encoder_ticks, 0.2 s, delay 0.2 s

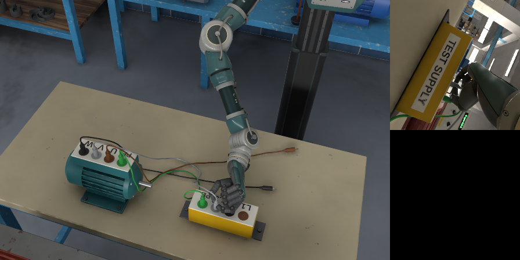R joints 62 30 -102 60 -34 -45 49, 761 -232 96, 71 -66 -22, 68 73 2, 2, tips 16 35 106, 18 58 108, 7 45 63, -10 43 56, -22 41 51. Torso joints 844. Base. Camera 1426 -137 1163, -65 -15 -75, -22 97 0
2754,2388,882,2732,1665,1532,2602,2,16,35,106,18,58,108,7,45,63,-10,43,56,-22,41,51,844,0,0,2048

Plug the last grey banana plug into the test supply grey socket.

2755,2389,882,2733,1665,1530,2600,10,16,28,106,17,65,108,7,44,65,-10,42,57,-22,40,52,844,0,0,2048
